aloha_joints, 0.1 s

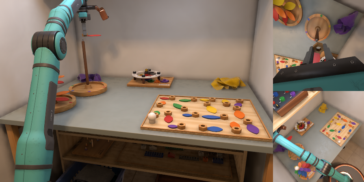R joints -8 28 40 0 111 71, 874 112 377, 1 0 -100, 89 46 0, 32. Base. Camera -456 -512 456, 93 22 -31, 21 -98 -4
[-0.138, 0.494, 0.700, -0.003, 1.938, 1.231, 0.29, 0.000, 0.000, 0.000]

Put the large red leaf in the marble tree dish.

[-0.156, 0.456, 0.784, -0.003, 1.892, 1.240, 0.27, 0.000, 0.000, 0.000]
